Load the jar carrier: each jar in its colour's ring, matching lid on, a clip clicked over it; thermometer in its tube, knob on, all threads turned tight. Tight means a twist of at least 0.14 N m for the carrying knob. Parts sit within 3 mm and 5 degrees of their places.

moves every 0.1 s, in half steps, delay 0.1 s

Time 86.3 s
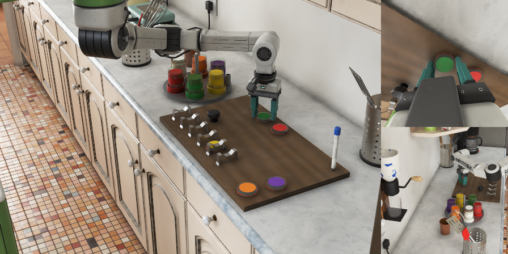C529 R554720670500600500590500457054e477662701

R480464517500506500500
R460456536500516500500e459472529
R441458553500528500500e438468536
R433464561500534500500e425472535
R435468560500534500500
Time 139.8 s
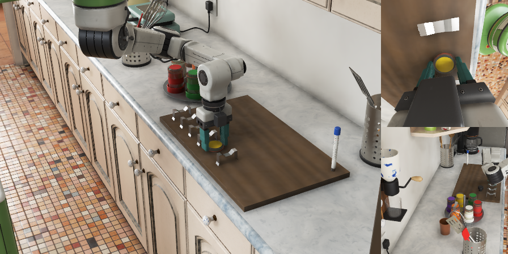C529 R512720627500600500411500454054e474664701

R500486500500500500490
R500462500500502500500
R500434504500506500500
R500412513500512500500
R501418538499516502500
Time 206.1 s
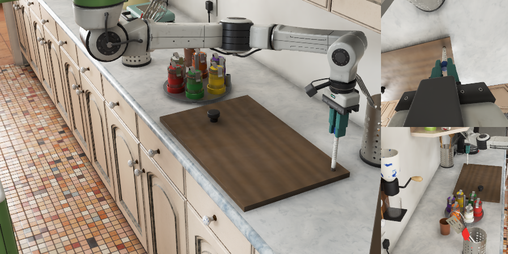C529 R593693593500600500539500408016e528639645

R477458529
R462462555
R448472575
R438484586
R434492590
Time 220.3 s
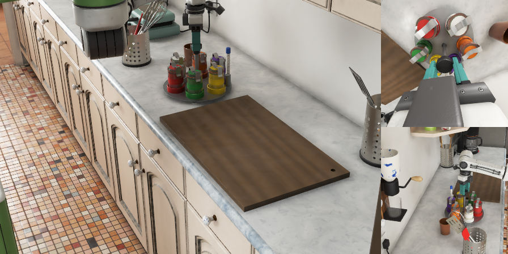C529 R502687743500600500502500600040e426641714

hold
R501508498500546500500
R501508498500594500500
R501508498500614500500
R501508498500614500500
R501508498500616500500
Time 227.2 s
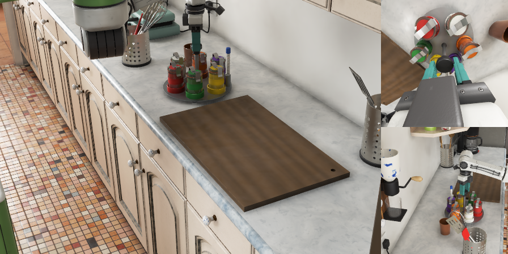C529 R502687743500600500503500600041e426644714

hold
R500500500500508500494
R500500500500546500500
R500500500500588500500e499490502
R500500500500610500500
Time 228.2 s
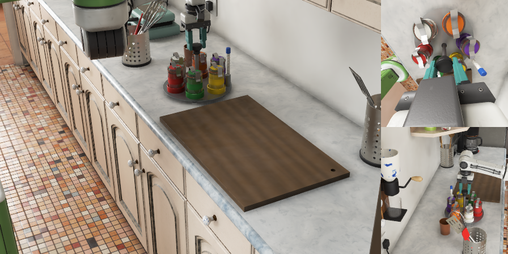C529 R502687743500600500596500526040e425641714

R500500500500614500500
R500500500502614501500
R502500501502614501500
R502500501502614501500e503508499
R502500501502614501500
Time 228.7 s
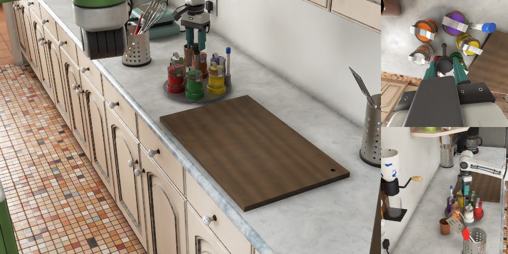C529 R502687743501600500571500430040e425640714

R502500501502614501500
R502500501502614501500
R502500501502614501500
R503500499503614499500
R503500499501614498500
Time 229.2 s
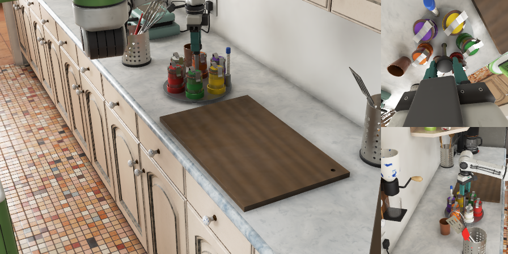C529 R502687743500600499475499403040e425641714

R501500498501614498500
R501500498501614498500e498506499
R501500498501614498500
R501500498501614498500
R501500498501614498500
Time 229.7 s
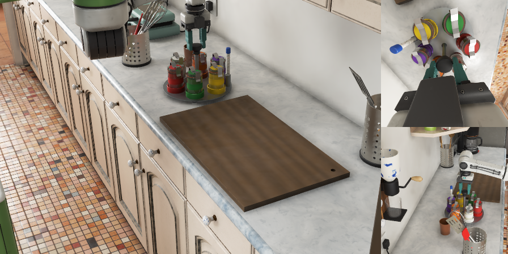C529 R502687743500600499404500473040e425641714

R501500498500606500500
R501500498500568500500
hold
R501500498500504500500
hold
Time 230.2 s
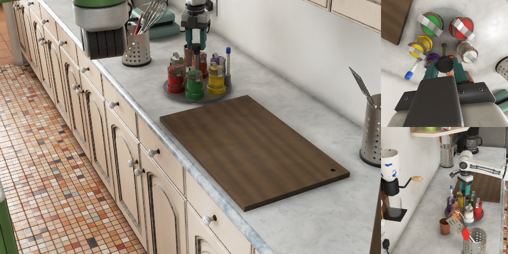C529 R502687743499600500406500534040e425640714

R501500498500500500511
hold
hold
hold
R498500499500492500500
R498500499500454500500
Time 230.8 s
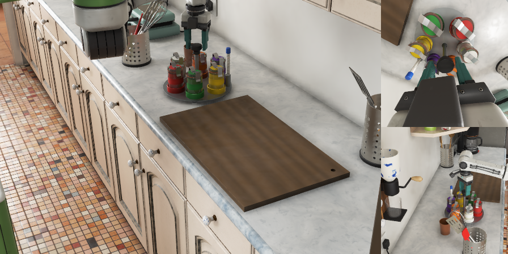C529 R502687743499600500406500533051e425640714

R500498500501412498500
R500498500501390498500
R500500500498386499500
R500500500498386499500e502498501
R500500500500388500500e495482502
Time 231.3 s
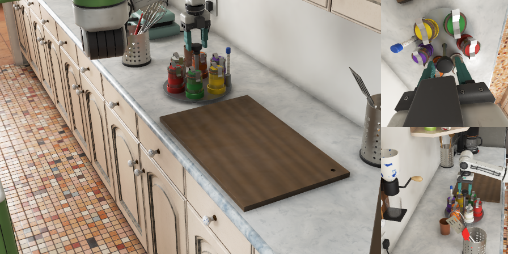C529 R502687743501600499412500452051e426644714

R497498501500388500500
R500498500500386500500
R501500498500386500500e503510499
R501500498500386500500e500500500
R500500500498386499500e499488502
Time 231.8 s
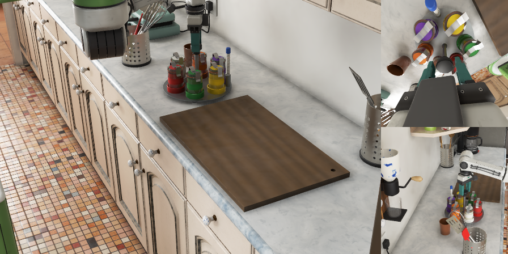C529 R502687743501600500498500400051e425644714

R500500500500386500500
R499498502500386500500e500500500
R500498500500388500500
R498498499500386500500e498502499
R501500498500386500500e497488501
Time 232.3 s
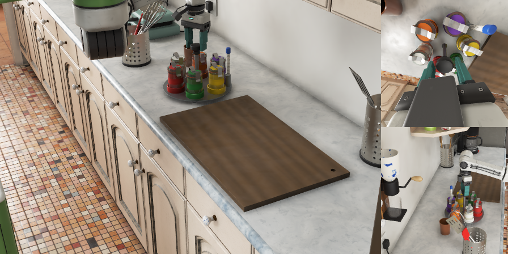C529 R502687743500600501585500448051e426643714

R500500500500386500500
R500500500500386500500e498500499
R500500500499386497500
R497498501501388498500e496496500
R498500499500388500500e499488502
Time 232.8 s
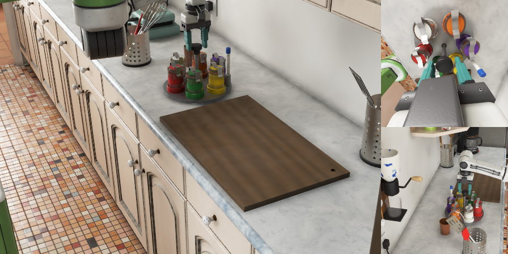C529 R502687743500600500588500548051e426643714

R500498500500386500500
R501500498498386499500e503508499
R501500498498394499500
R500498500500432500500
hold
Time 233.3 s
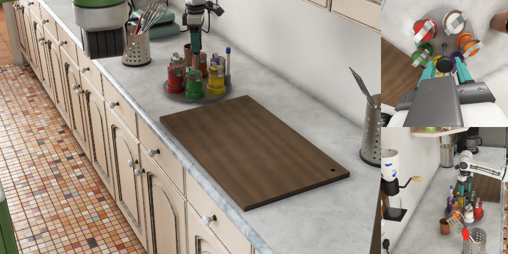C529 R502687743500600499509501600051e426643714

hold
hold
R498500499500500500484
hold
hold
hold
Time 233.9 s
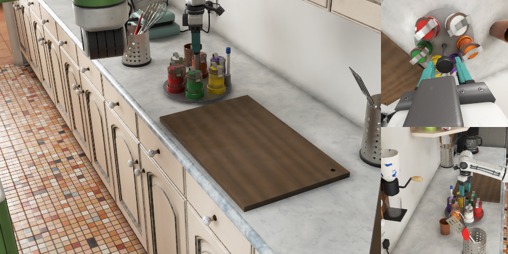C529 R502687743499600500504500600051e426644714

hold
hold
hold
hold
R500500500500526500494
R500500500500570500500e499490502
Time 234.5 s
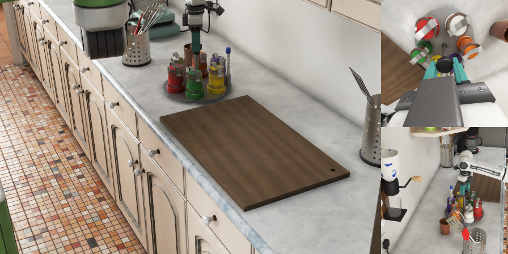C529 R502687743499600500504500600040e426644714

R501500498500602500500
R501500498500612500500e493482501
R500500500500614500500
R500500500500614500500
R500500500500614500500
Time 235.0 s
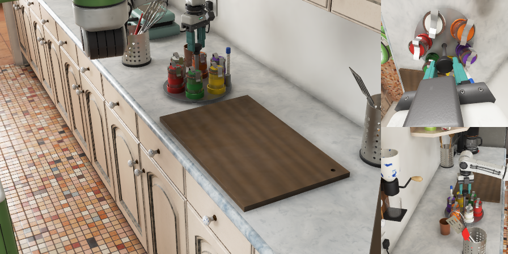C529 R502687743500600500578500563040e425640714

R501500498500614500500
R501500498500614500500e498506499
R501500498500614500500
R501500498500614500500
R501500498500614500500
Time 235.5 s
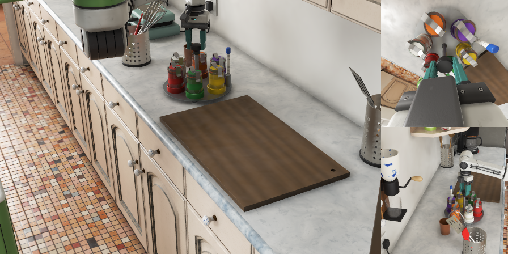C529 R502687743500600500593500464040e425641714

R501500498500614500500
R500500500500614500500
R500500500500614500500
R500500500500614500500
R501500498500614500500e501510498
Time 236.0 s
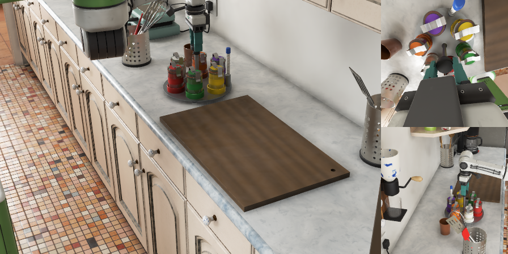C529 R502688743500600500515500401040e425640714

R501500498500614500500
R501500498500614500500
R500500500500614500500
R500500500500614500500
R500500500500614500500
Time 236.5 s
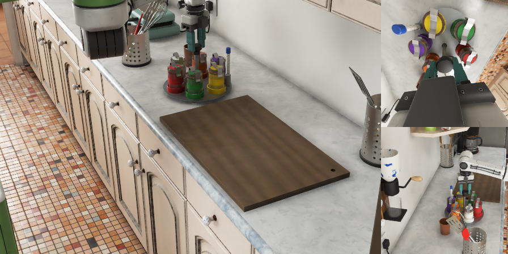C529 R502688743500600499422500437040e425641714

R500500500500614500500
R500500500500614500500
R500500500500588500500
R500500500500544500500
hold
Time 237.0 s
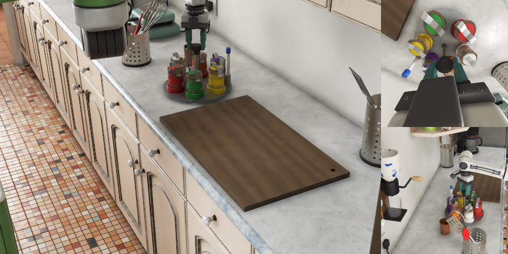C529 R502688743500600499405500530040e425640714

hold
R500500500500500500511
hold
hold
hold
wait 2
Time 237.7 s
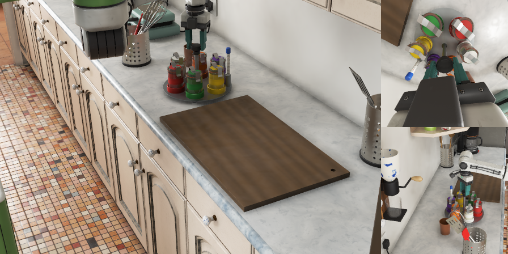C529 R502688743500600499406500535045e425640714

R501498498500492500500
R501498498500454500500
R500498500500412500500
R500500500500390500500
R500500500500386500500e501512498
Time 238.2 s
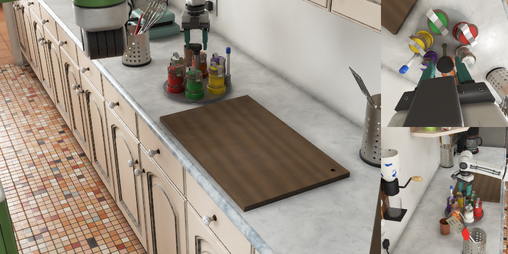C529 R502687743500600499400500503051e426642714

R500500500500386500500
R498500499500386500500e496496500
R500500500500386500500e493484501
R500498500500386500500
R500498500500386500500
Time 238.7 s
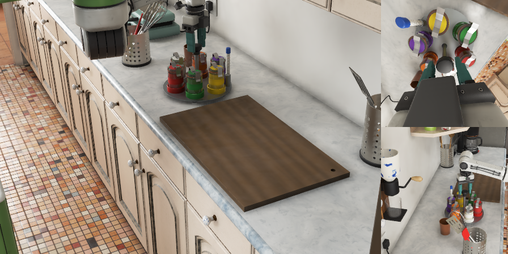C529 R502688743501600500448500415051e425642714

R501500498500386500500e503510499
R500500500500386500500e500502500
R498500499500388500500e499490502
R498500499500388500500e497490501
R500498500500386500500
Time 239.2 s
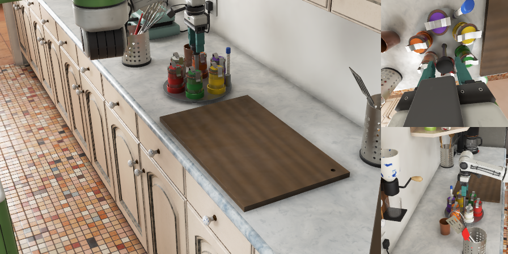C529 R502688743500600500547500412051e425643714

R500498500498386499500e503510499
R500500500500386500500e498502499
R498500499500386500500e499488502
R500498500500386500500
R500498500501386498500e498504499
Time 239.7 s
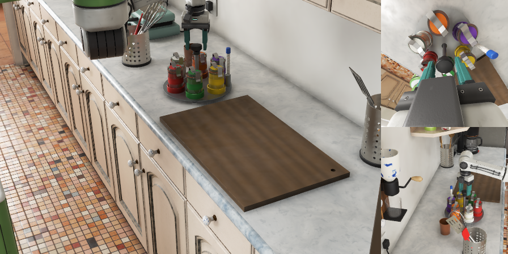C529 R502688743500600500600500497051e426643714

R500500500501386498500
R500500500500386500500e502496501
R501500498498386499500e501484503
R498498499500386500500
R498498499500394500500e498504499
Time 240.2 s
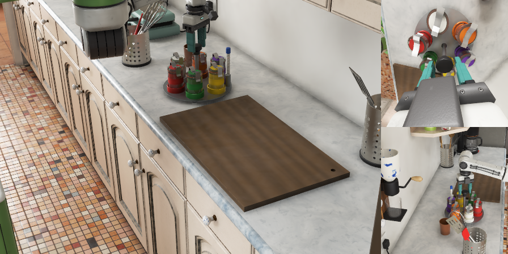C529 R502688743499600500552500585051e426642714

R501500498500434500500
R500500500500474500500
hold
hold
R500498500500502500484
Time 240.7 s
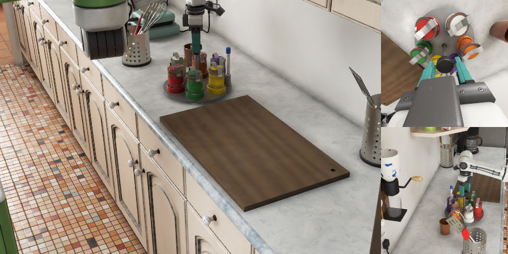C529 R502688743499600500504500600051e426643714

hold
hold
hold
hold
hold
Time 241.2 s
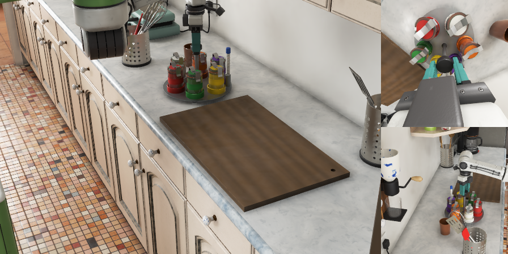C529 R502688743499600500504500600041e426643714

R500500500500508500500
R500500500500546500500
R500500500500588500494
R500500500500608500500e497488501
R500500500500612500500
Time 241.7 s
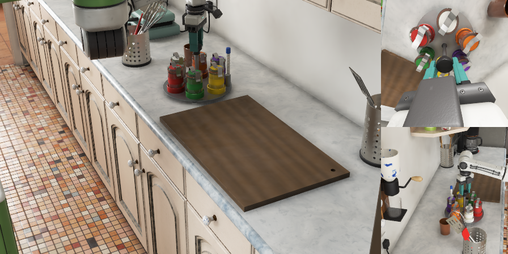C529 R502688743499600500546500589040e426642714

R500500500500614500500
R500500500500614500500
R500500500500614500500
R500500500500614500500
R500500500500614500500
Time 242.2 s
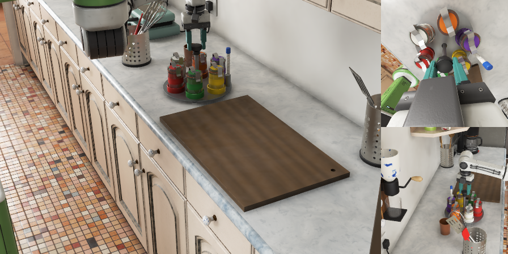C529 R502688743500600500600500505040e425641714

R500500500500614500500
R500500500500614500500
R500500500500614500500
R502500501500614500500e503508499
R502500501500614500500
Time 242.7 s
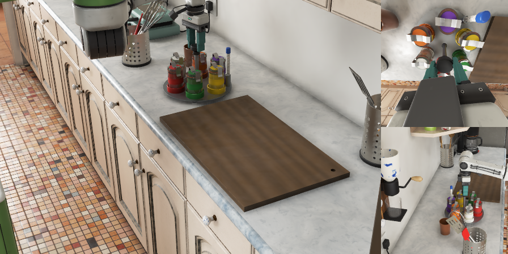C529 R502688743500600500554500416040e425640714

R503500499501614498500
R501500498501614498500
R501500498500614500500
R501500498500614500500
R501500498500614500500
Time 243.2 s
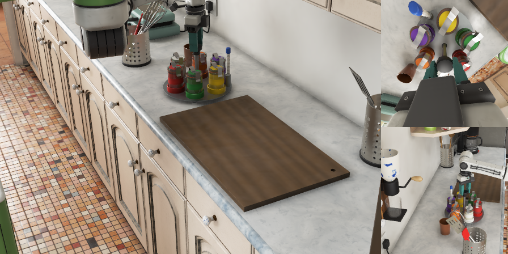C529 R502688743500600500455500411040e425641714

R501500498500614500500
R501500498500614500500
R501500498500614500500e504510500
R501500498500614500500
R501500498500608500500
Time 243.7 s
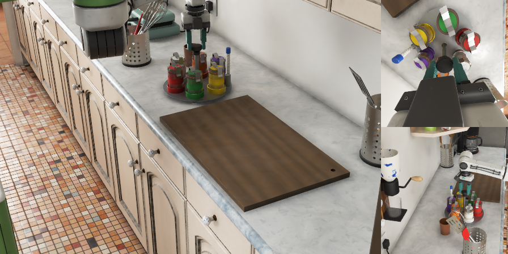C529 R502688743500600500400500494040e425641714

R501500498500568500500
R501500498500526500500
hold
hold
R501500498500500500511
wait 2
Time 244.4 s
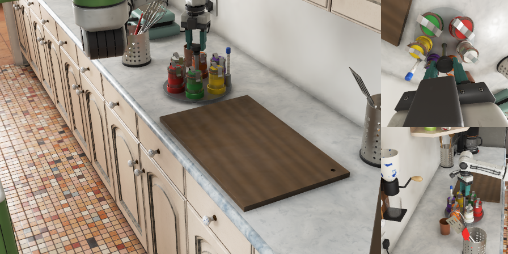C529 R502688743500600500407500536040e425641714

hold
R500500500500498500500
hold
R498500499500492500500
R498500499500456500500e500500500
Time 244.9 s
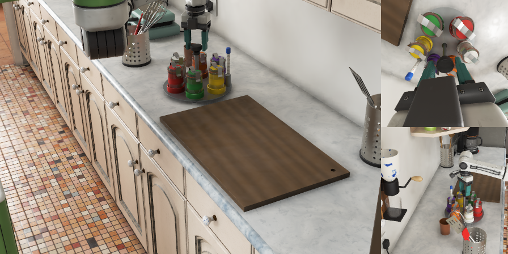C529 R502688743500600500406500534051e425641714

R500498500500418500500
R500498500500400500500
R501500498500396500500e498506499
R500500500500394500500
R500498500500394500500
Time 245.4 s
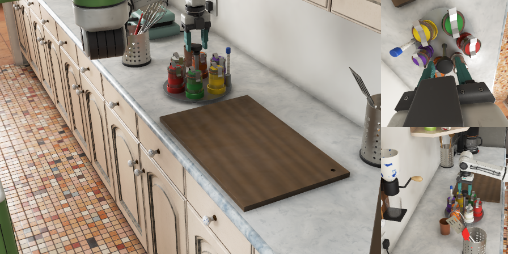C529 R502688743500600500409500458051e425643714

R500498500500394500500e501508498
R500500500500396500500e496490500
R498500499500396500500e493486501
R498500499500394500500
R500498500500394500500
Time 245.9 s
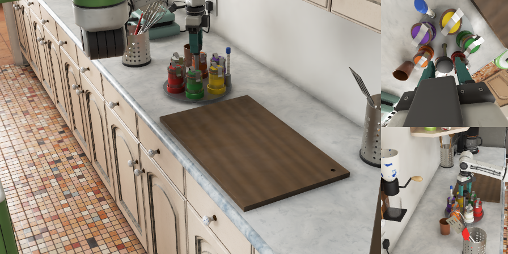C529 R502688743500600500483500401051e425642714

R502498501501396498500e501510498
R500500500500396500500e496492500
R498500499498394499500e499488502
R500500500500394500500
R500498500500394500500e503506499
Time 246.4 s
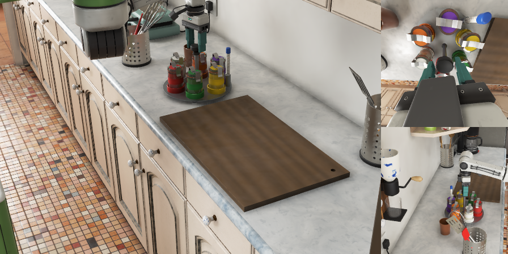C529 R502688743500600500572500430051e425643714

R501500498500396500500
R501500498500396500500e497492501
R501500498500396500500e495482502
R497498501500394500500
R498498499501394498500
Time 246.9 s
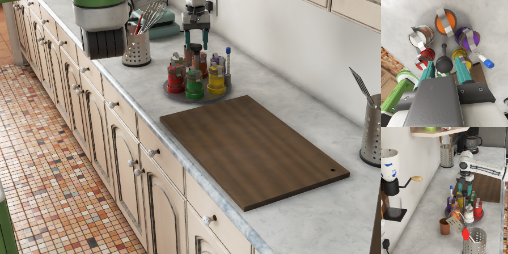C529 R502688743499600501598500519051e426642714

R500500500501394498500e501512498
R500498500500396500500e500500500
R500500500498396499500e501486503
R501500498498394499500
R498498499500402500500e500500500
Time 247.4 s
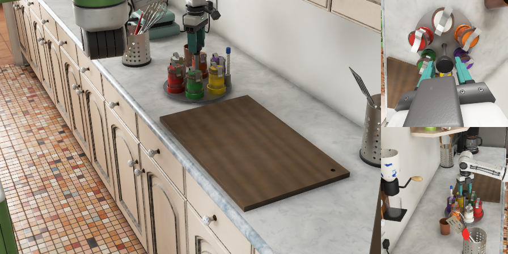C529 R502688743499600500540500592051e426643714

R500500500500438500500
hold
R500500500500496500500
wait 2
R500498500500500500483
hold
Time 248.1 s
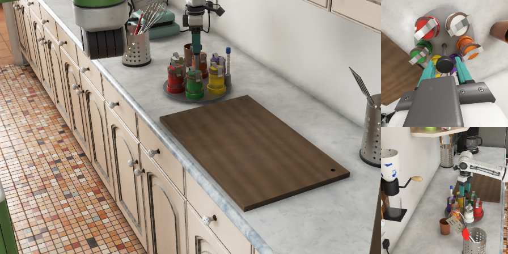C529 R502688743499600500503500600051e426643714

hold
hold
hold
hold
R498500499500508500500
